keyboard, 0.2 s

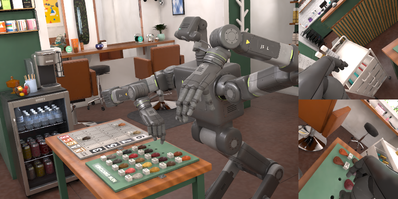R -4 515 1283, 2 100 -2, 53 -2 -85, 20, tips 15 22 124, 15 72 126, 7 43 74, -10 40 66, -21 39 60. L 110 282 889, 0 100 0, 85 0 53, 96, tips 15 12 123, 21 -106 124, 4 -106 125, -13 -107 122, -28 -104 102. Base. Camera 1430, -2 26 97, 100 8 0

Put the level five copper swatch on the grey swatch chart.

R> d22 f1 s35 x1 L> s1
